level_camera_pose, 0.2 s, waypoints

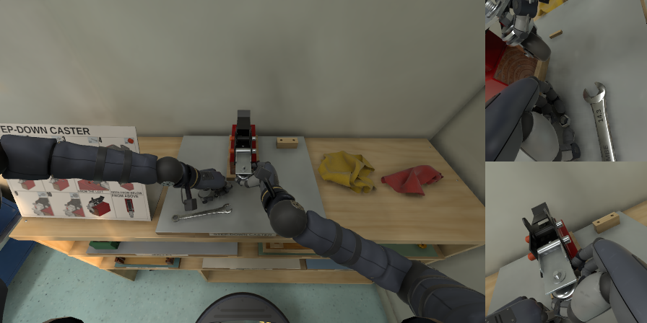R 3 467 349, -71 53 46, 55 1 83, 24, tips 13 19 124, 14 72 125, 6 45 63, -10 43 56, -22 42 51. L -86 588 336, 0 100 0, -88 0 -48, 13, tips 17 -27 106, 17 -66 107, 6 -44 74, -10 -40 66, -21 -39 60. Base. Head 0 50. Camera 608, 0 77 64, 100 0 0
R501617337429553546555501583024t500500500i500500500m500500500r500500500l500500500 L478647334500600500412500452013t500500500i500500500m500500500r500500500l500500500 B500500500 E500500

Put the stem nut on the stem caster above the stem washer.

R501617337429553546555501583009t502518496i503481495 L478648334500600500412500452008t501496500i501503501r500500501l500500501 E499500
